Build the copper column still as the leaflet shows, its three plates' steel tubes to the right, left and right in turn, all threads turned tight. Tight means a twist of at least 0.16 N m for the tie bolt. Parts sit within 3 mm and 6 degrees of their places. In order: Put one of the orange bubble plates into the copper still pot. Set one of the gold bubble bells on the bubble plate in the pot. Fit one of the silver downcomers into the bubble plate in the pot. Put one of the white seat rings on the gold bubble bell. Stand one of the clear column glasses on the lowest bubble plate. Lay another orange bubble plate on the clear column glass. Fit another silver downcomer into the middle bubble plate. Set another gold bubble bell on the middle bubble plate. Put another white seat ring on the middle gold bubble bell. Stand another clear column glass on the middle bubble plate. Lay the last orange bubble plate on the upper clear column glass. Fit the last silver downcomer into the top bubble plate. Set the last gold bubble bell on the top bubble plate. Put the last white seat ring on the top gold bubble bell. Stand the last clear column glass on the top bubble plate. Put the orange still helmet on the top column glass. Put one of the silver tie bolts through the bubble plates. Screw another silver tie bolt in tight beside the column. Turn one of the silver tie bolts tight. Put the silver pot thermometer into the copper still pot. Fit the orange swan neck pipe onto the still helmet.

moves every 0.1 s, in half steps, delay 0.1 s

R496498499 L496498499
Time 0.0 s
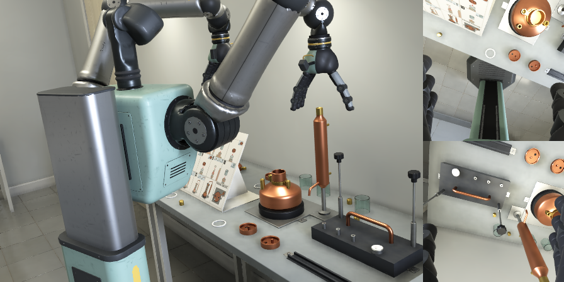C515 R570561544500600501421500561126t500425645i523574647m500574647r477574647e540488474 L507555623499600500580501440126t500576645i523426647m500426647r477426647e429483607

R496494499 L496494499
R497482500e502484504 L497484500e504486501
R498468499e503468502 L497470500e503470502
R496456499e502458504 L496458499e503460500
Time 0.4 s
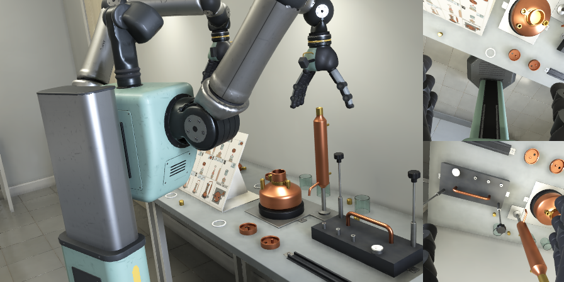C515 R570558545500600501421500561126t500425645i523574647m500574647r477574647e540487474 L507552623499600500580501440126t500576645i523426647m500426647r477426647e429482607

R496448499e496454505 L496448499e505458494
R496448499e496454505 L497448498e505458494
R497452500e499456504 L497452498e505458496
R497456500e502458504 L497458500e503460500
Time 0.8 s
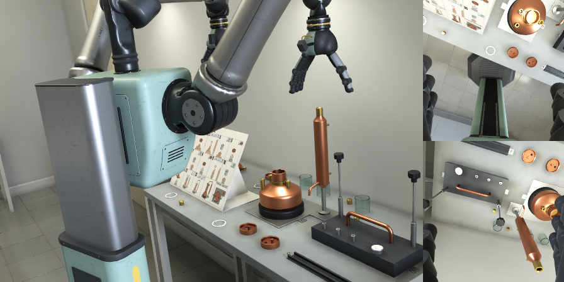C515 R570548544500600501421500561126t500425645i523574647m500574647r477574647e539477474 L507542622499600500580501440126t500576645i523426647m500426647r477426647e429472606

R497458500e502460504 L497458500e503460500
R496460499e503460502 L496460499e503462502
R496456499e500458503 L496456499e503458500
R496458499e500458503 L496458499e503460500
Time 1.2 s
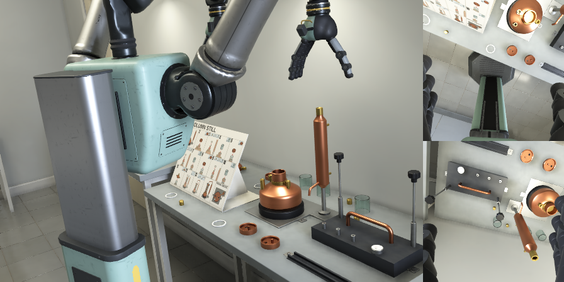C515 R570538544500600501421500561126t500425645i523574647m500574647r477574647e539468474 L507533623499600500580501440126t500576645i523426647m500426647r477426647e429463606

R497460498e503460502 L496460499e503462502
R497466498e507462500 L496468499e503464510
R497480500e510474500 L497482500e501474511
Le502490504
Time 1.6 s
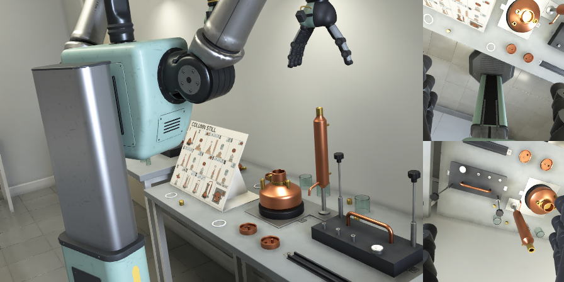C515 R570531544500600501421500561126t500425645i523574647m500574647r477574647e539460474 L506525622499600500580501440126t500576645i523426647m500426647r477426647e429454607

hold
L496498499
hold
hold
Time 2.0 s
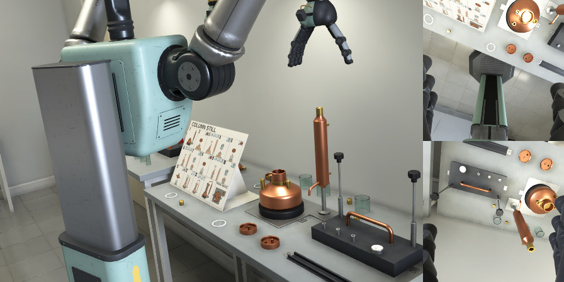C515 R570531545500600501421500561126t500425645i523574647m500574647r477574647e540458474 L507525623499600500580501440126t500576645i523426647m500426647r477426647e429453607

B502501497
B510502487
B522505473
B534507459
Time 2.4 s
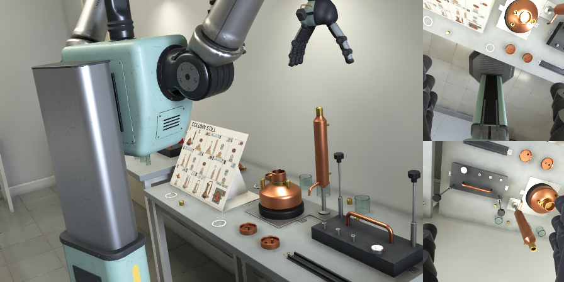C515 R571530543500600501422500563126t500425645i523574647m500574647r477574647e540458474 L510524622500600501578501438126t500576645i523426647m500426647r477426647e431453609

B543509447
B548509441
B549510440
B547509443
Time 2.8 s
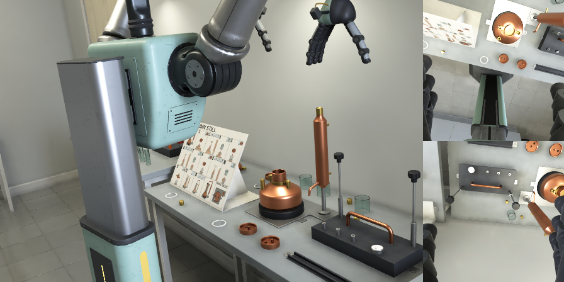C515 R583531539500600500434500575126t500425645i523574647m500574647r477574647e540458475 L535525628499600500567501426126t500576645i523426647m500426647r477426647e452453624

B540508450
B531506460
B519504475
B508502490
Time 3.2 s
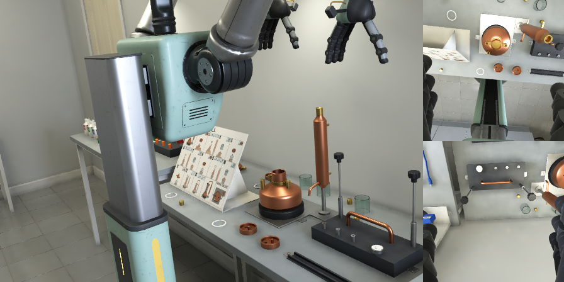C515 R592531533500600501445500583126t500425645i523574647m500574647r477574647e539458475 L557525628499600500556501417126t500576645i523426647m500426647r477426647e476452637

hold
hold
hold
hold
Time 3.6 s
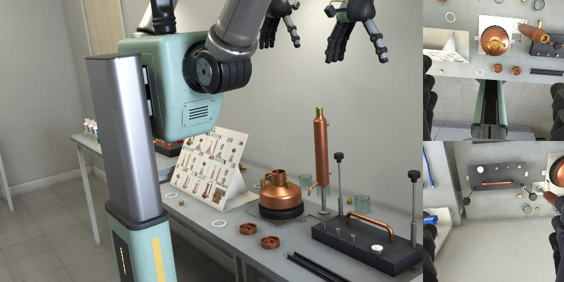C515 R590530532501600501445500584126t500425645i523574647m500574647r477574647e539458475 L556524627500600501555501417126t500576645i523426647m500426647r477426647e478452638

hold
hold
hold
hold
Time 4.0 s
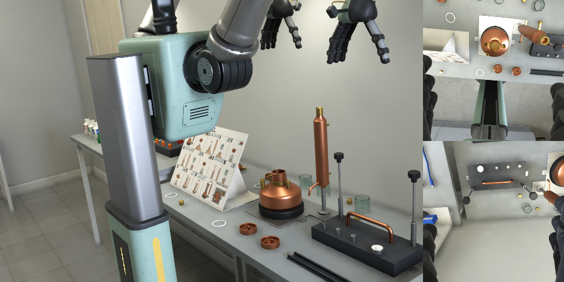C515 R592531533500600500445500584126t500425645i523574647m500574647r477574647e539458476 L558525627499600500555501417126t500576645i523426647m500426647r477426647e479453638

L494498500 E502500
E517501
R499500502 E540503
E558504
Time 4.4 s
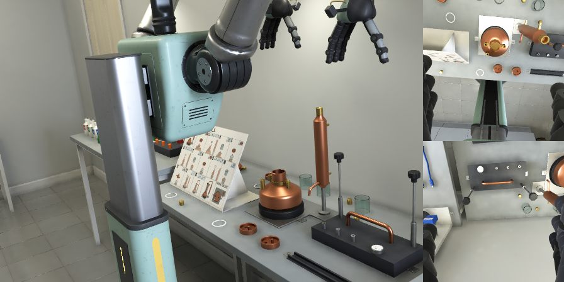C515 R591531532500600501445500584126t500425645i523574647m500574647r477574647e539458476 L557525627499600501555501417126t500576645i523426647m500426647r477426647e479453638

E557504
hold
hold
hold
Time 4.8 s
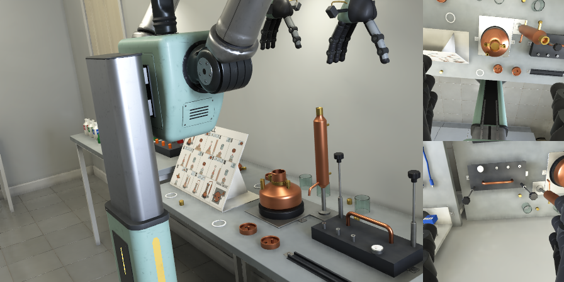C515 R592531533500600501445500584126t500425645i523574647m500574647r477574647e539458476 L557525627499600500555501417126t500576645i523426647m500426647r477426647e479453638

hold
hold
hold
hold
Li500499500r500499500
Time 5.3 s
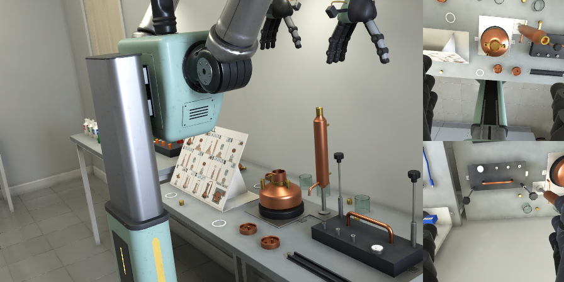C515 R592531532500600501445500584126t500425645i523574647m500574647r477574647e539458476 L557525627499600500555501417126t500576645i523426647m500426647r477426647e479453638

Li500494497r500494497
Li500484492r500484492
Li500480488r500480488
Li500482489r500482489
Li500487491r500487491
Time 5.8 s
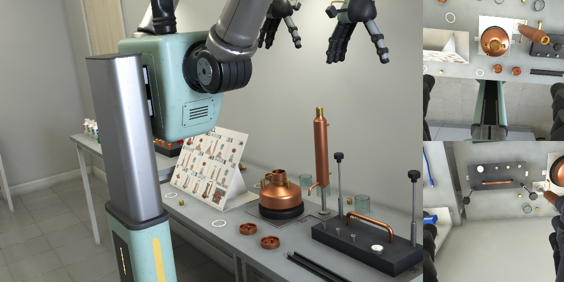C515 R591531532500600501445500584126t500425645i523574647m500574647r477574647e539458476 L557525627499600500555501417126t500576645i523410638m500426647r477410638e479453638

Li500492494r500491494
Li500495495r500495495
Li500497497
Ri500501500r500501500 Lr500498498
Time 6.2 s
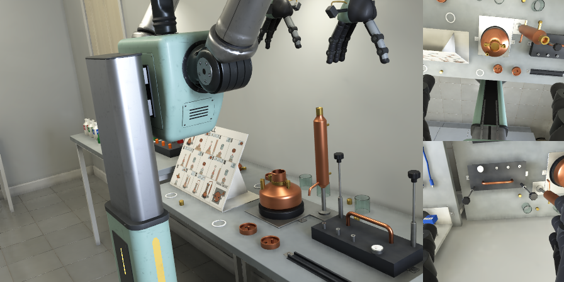C515 R591531532500600501445500584126t500425645i523574647m500574647r477574647e539458476 L557525627499600500555501417126t500576645i523399630m500426647r477400631e479453638

Ri500507497r500507497
Ri500516492r500516492
Ri500518490r500518490
Ri500520487r500520487
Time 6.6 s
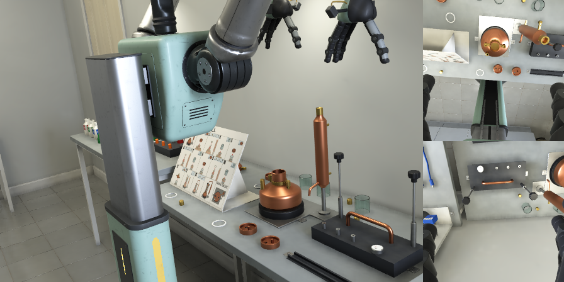C515 R591531532500600501445500584126t500425645i523584642m500574647r477584642e539458476 L557525627499600500555501417126t500576645i523398629m500426647r477400631e479453638

Ri500514490r500514490 Lr500497497
Ri500510492r500510492
hold
hold
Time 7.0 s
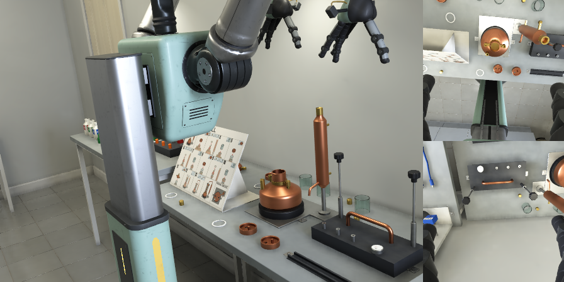C515 R591531532500600501445500584126t500424645i523601631m500574647r477601631e539458476 L557525627499600500555501417126t500576645i523398629m500426647r477399631e479453638

R496496499 L496496499
R496484499e502486504 L496486499e504488498
R497468501e504468505 L496468499e504470498
R496454502e504456505 L496456502e504460498
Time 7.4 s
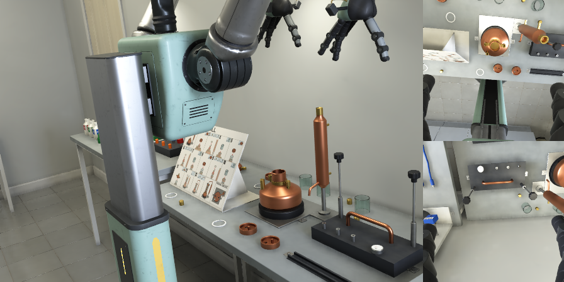C515 R592529532500600501445500584126t500424645i523602629m500574647r477602629e539457476 L557523627499600500555501417126t500576645i523398629m500426647r477400631e479452638

R494454501e502456504 L496454502e504458498
R494460501e503460502 L494460501e504462501
R497474501e506472502 L496474499e506472502
R497488501 L497490501
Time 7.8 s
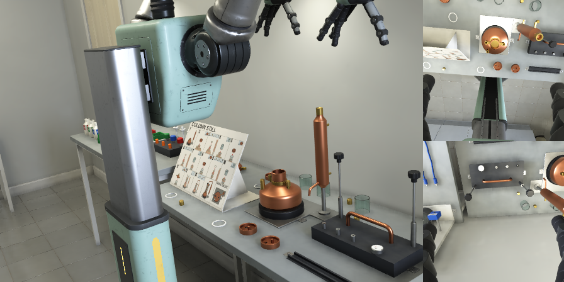C515 R591519533500600501445500584126t500424645i523603629m500574647r477603629e539448476 L557514627499600501555501417126t500576645i523398629m500426647r477400631e479442638

hold
hold
hold
hold
hold
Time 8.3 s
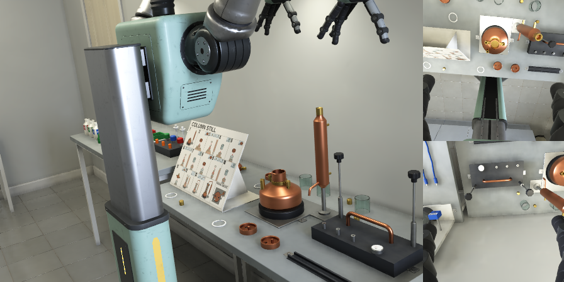C515 R592519532500600501445500584126t500424645i523603629m500574647r477603629e539447476 L557513627499600500555501417126t500576645i523398629m500426647r477400631e479441638

R498500496
R502502489501502498500
R505504482
R507508471503502499500
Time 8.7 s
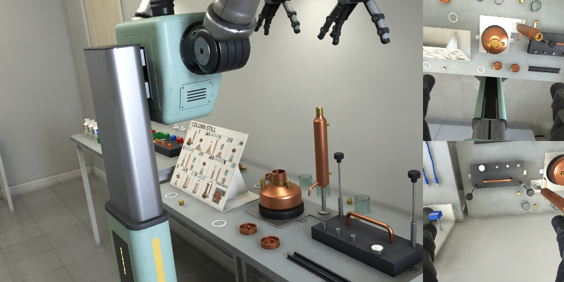C515 R592519531501600501446500584126t500424645i523603629m500574647r477603629e539447475 L557513627499600500555501417126t500576645i523398629m500426647r477400631e479441638

R510514463504504498500
R511520457505506496500e493520467
R510526452506506499500e493522464
R509532446506504499500e496530459
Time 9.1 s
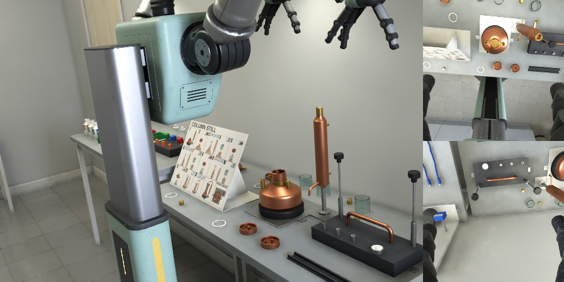C515 R595523524502600504448498586126t500424645i523603629m500574647r477603629e538451468 L557513627499600500555501417126t500576645i523398629m500426647r477400631e479441638

R509540446506504499500e496538455
R507550445507504500500e497546453
R503560447507502500500e499552451
R500570452507500500500
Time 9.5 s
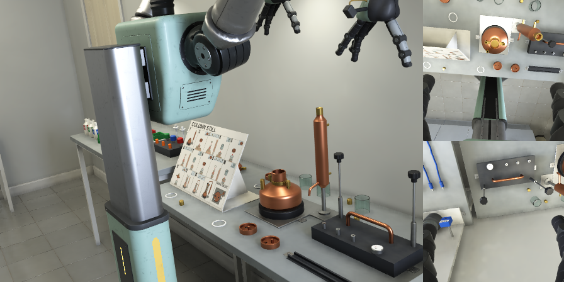C515 R598532512502600509451493587126t500424645i523603629m500574647r477603629e537459458 L557513627499600500555501417126t500576645i523398629m500426647r477400631e479441638

R496578462508496503500
R491586470508494503500e510572456
R485594483508492503500e513580458
R481598497507488504500e521580468
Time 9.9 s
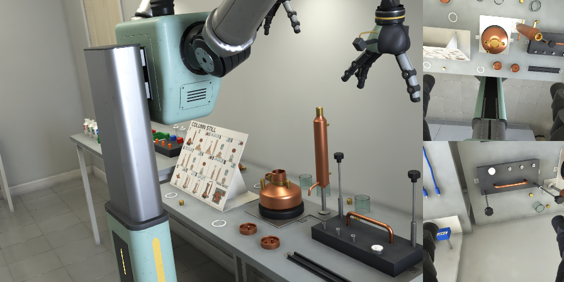C515 R598550502500599516450487585126t500424645i523603629m500574647r477603629e537474447 L557513627499600500555501417126t500576645i523398629m500426647r477399631e479441638

R477600509507484504500e528580480
R475598524507482504500e530582484
R470598538505476503500e537586491
R465594549505472503500e542580501
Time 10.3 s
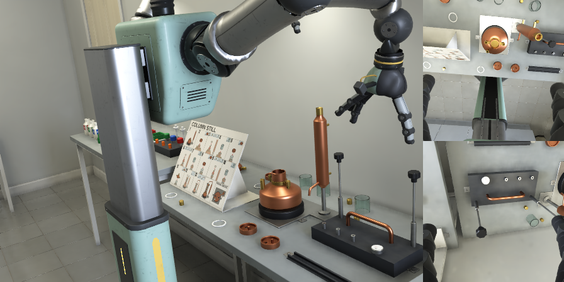C515 R594573504494598521441480578126t500424645i523603629m500574647r477603629e542492441 L557513627499600500555501417126t500576645i523398629m500426647r477399631e479441639

R463588557504470501500e544578510
R459580562503468499500e547572516
R457572565503464499500e553566525
R456564564502462497500
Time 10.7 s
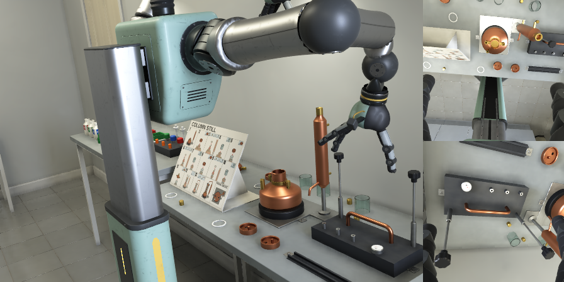C515 R586593516488597522425477562126t500424645i523603629m500574647r477603629e551509443 L557513627499600500555501417126t500576645i523398629m500426647r477399631e479441639

R458556564502462494500
R457550558499462494500e551540543 Le505500496
R463540550497462493500e551528546
R465536549496458488500e553522551
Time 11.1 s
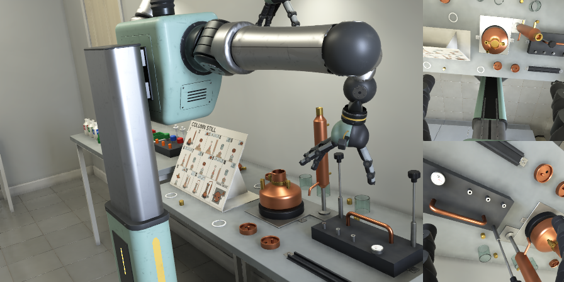C515 R577606529485597519410478539126t500424645i523603629m500574647r477603629e562519450 L557513627499600500555501417126t500576645i523398629m500426647r477399631e479441638

R466532540495460489500e548516551
R470526531495464489500e542508549
R476520522495466489500e537500546
R482516517495468489500e533492541
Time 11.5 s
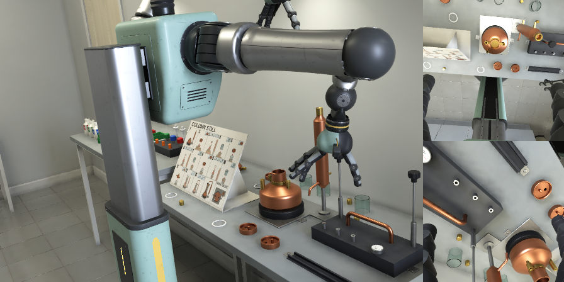C515 R571614538488599511401487510126t500424645i523603629m500574647r477603629e572523461 L557513627499600501555501417126t500576645i523398629m500426647r477399631e479441638

R485514512493470488500e531492540
R490510508493474488500e527494539
R492506504494478491500e521494530
R496504502496482492500e516490530
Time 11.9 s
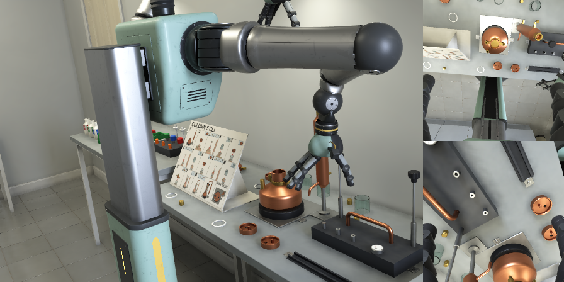C515 R569617541494600504401495488126t500424645i523603629m500574647r477603629e579521470 L557513627499600501555501417126t500576645i523398629m500426647r477399631e479441638

R497504501496486492500
R497502501496488495500e511494519
R496500499498492496500
R497498501499496497500
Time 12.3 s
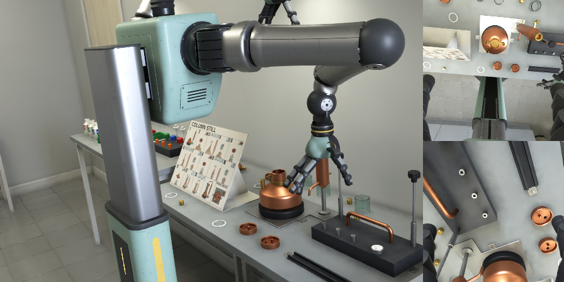C515 R568618541499600500403499476126t500424645i523603629m500574647r477603629e582519475 L557513627499600501555501417126t500576645i523398629m500426647r477399631e479441638

hold
hold
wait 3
R494496501
hold
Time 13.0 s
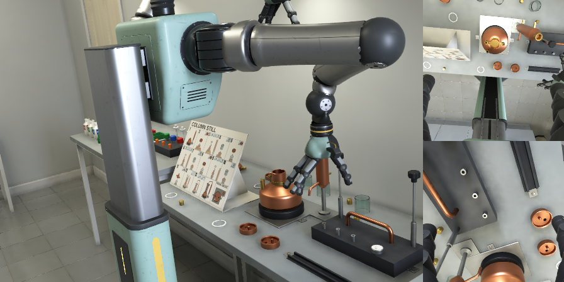C515 R568618541500600500403500475126t500424645i523603629m500574647r477603629e582519475 L557513627499600500555501417126t500576645i523398629m500426647r477399631e479441638

hold
R496500502 L496500499r500498498
R485510505t500504500m500496500 L500512493t500496500m500504500
R471522507500504500500t500507500m500493500 L504530486500498500500t500493500m500507500
R455536514500514500500t500510500m500490500 L504556479500494500500t500490500m500510500r500498498
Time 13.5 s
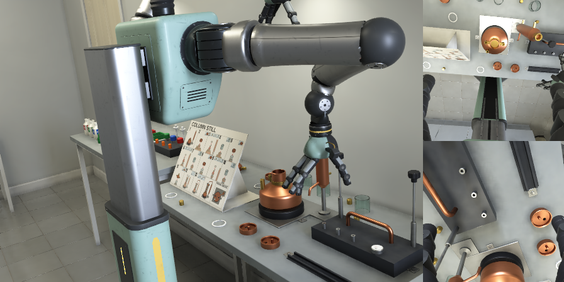C515 R567619542500600500403500475126t500425645i523603629m500573647r477603629e582520476 L557514626499600500555501417126t500575645i523398629m500427647r477399631e479441639

R441550521499526502500t500511500m500490500e521532555 L500578474500488500500t500490500m500510500
R425566527499538502500t500509500m500490500e525546571 L493600471500478500500t500491500m500511500
R414578529500548500500t500508499m500490499e518566581 L481614471502466501500t500492500m500511500
R408580531500550500500t500506499m500489499 L469620475502460501500t500494500m500511500
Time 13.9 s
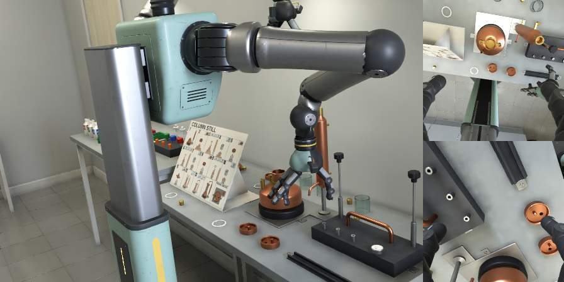C515 R555630546499600500400499493105t500437646i523603629m500560647r477603629e587527488 L558531621499600501563501422105t500563646i523398629m500440647r477400631e486448646

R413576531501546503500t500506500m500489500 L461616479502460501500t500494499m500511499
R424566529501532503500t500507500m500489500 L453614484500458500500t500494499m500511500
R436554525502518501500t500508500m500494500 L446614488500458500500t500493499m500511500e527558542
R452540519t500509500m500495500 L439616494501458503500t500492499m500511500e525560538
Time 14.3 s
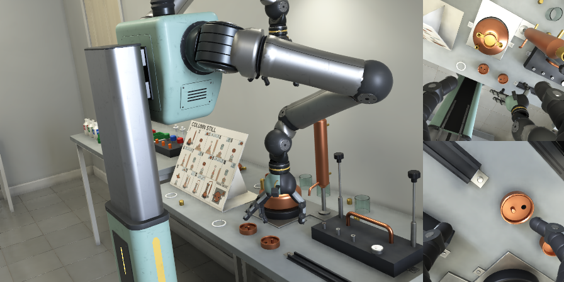C515 R537647552498600500403498525085t500444645i523603629m500547647r477603629e587545505 L551557616498600502584503445085t500556645i523398629m500453646r477400631e494461657

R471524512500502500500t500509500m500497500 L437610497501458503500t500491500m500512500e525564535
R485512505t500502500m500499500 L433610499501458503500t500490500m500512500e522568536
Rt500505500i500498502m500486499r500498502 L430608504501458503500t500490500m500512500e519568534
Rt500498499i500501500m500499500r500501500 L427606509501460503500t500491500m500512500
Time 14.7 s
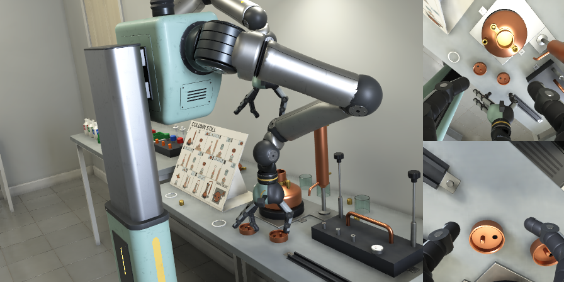C515 R530654555498600500404498529072t500452645i523603629m500542646r477603629e584552512 L537582615495600501596505474062t500547645i523398629m500467647r477400631e499474665

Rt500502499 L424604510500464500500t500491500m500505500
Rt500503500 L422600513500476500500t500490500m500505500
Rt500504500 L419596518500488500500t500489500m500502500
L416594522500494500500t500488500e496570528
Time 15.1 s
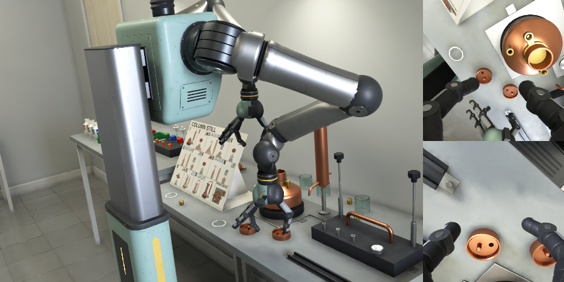C515 R530654555498600500404498529069t500454645i523602630m500540646r477602630e584552512 L521605617494600500600506499043t500537645i523398629m500476647r477400631e501491672

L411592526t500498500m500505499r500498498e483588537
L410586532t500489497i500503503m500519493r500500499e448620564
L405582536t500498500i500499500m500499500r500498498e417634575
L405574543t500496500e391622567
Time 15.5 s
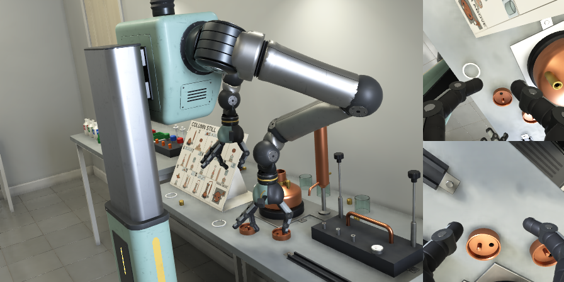C515 R530654555498600500404498529067t500456645i523602630m500541646r477602630e584552512 L502626622494600500600506502027t500528645i523398629m500484645r477401632e496512682

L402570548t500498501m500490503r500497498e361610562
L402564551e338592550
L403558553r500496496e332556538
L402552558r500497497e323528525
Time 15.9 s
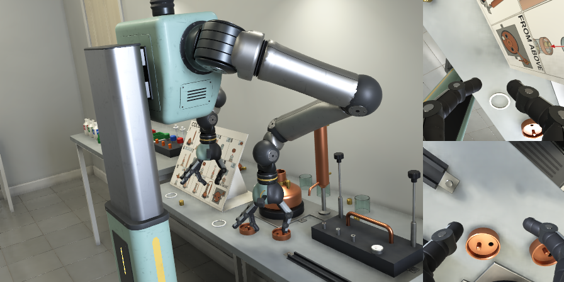C515 R530654555498600500404498529067t500456645i523602630m500541646r477602630e584552512 L481641633494600500600506501027t500524645i523397629m500479646r477400632e466536696

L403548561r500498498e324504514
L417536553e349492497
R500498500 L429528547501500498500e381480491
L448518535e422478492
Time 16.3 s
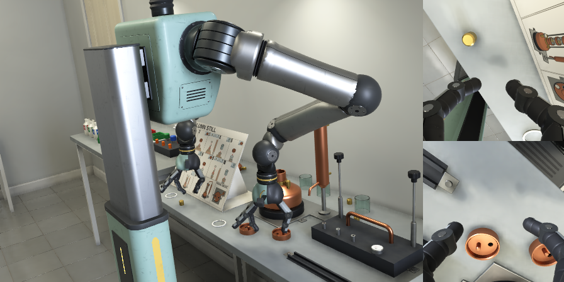C515 R530654555498600500404498529067t500456645i523602630m500541646r477602630e584552512 L461652645493600500600507502027t500523645i523397629m500479646r477398629e430539698

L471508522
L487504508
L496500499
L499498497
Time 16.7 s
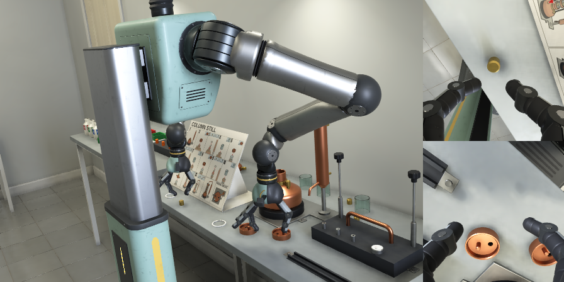C515 R530654556498600500404498529067t500456645i523602630m500541646r477602630e584552512 L453655651494600500600506502027t500523645i523397629m500479646r477398629e418535697

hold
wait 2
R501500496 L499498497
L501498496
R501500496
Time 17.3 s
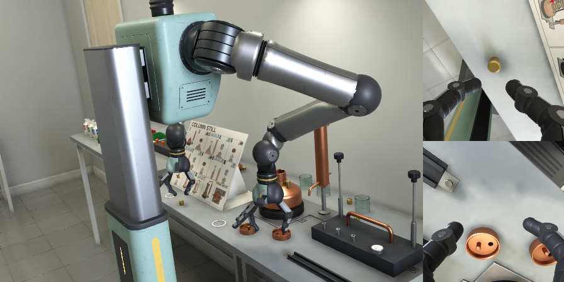C515 R530654555498600500404498529067t500456645i523602630m500541646r477602630e584552512 L452655651494600500600506502027t500523645i523397629m500479646r477398629e418535697

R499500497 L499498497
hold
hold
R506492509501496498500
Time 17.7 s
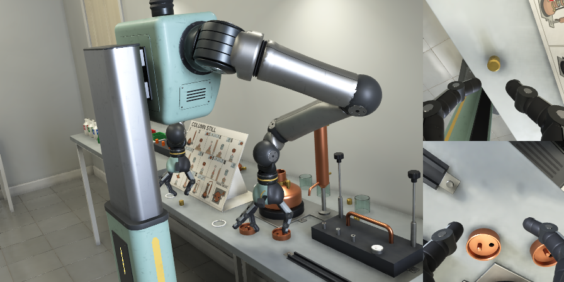C515 R530654555498600500404498529067t500456645i523602630m500541646r477602630e584552511 L453655651494600500600506502027t500523645i523397629m500479646r477398629e418535697

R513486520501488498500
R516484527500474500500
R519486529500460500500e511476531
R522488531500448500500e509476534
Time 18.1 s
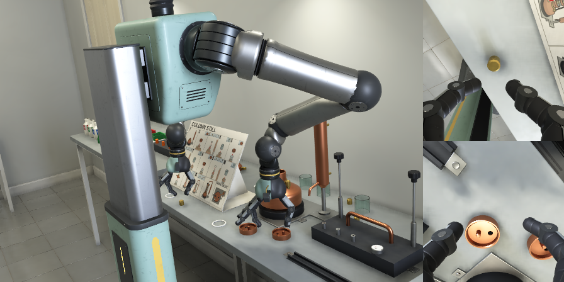C515 R533651560498600500401498514067t500456645i523602630m500541646r477602630e585550515 L453655651494600500600506502027t500523645i523397629m500479646r477398629e418535697

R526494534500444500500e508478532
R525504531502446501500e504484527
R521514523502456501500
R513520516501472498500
